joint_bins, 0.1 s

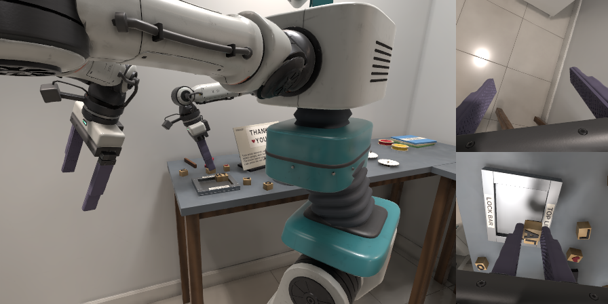R joints 81 -2 -93 68 -92 102 12, 426 -2 873, -18 -27 -95, 85 -52 -2, 27. L joints 42 97 -47 136 -117 74 136, 389 432 958, 41 23 -88, 91 -6 41, 115. Torso joints 374. Base. Camera -171 593 1174, 62 -73 -29, -76 -65 -1

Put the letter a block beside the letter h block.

128 126 128 126 128 129 127 42 128 128 128 128 128 128 128 230 128 128 128 128
